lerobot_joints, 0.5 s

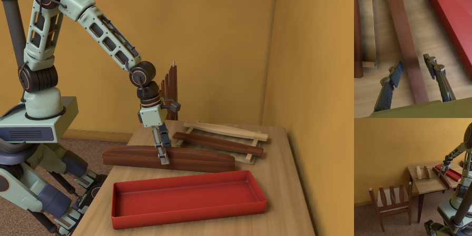R joints 42 29 21 111 -13 29 -6, 503 -202 807, 23 -4 -97, -14 -99 0, 60. Torso joints 240. Base. Camera 560 -1117 1376, -2 90 -43, 100 1 -2
{"j1.pos": 42.4, "j2.pos": 28.8, "j3.pos": 21.2, "j4.pos": 111.3, "j5.pos": -13.3, "j6.pos": 29.4, "j7.pos": -6.0, "grip.pos": 43, "t1.pos": 239.7, "forward.pos": 0.0, "left.pos": 0.0, "turn_left.pos": 0.0}

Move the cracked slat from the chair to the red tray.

{"j1.pos": 43.0, "j2.pos": 20.9, "j3.pos": 23.9, "j4.pos": 108.8, "j5.pos": -10.8, "j6.pos": 40.0, "j7.pos": -8.6, "grip.pos": 50, "t1.pos": 239.6, "forward.pos": 0.0, "left.pos": 0.1, "turn_left.pos": 0.0}
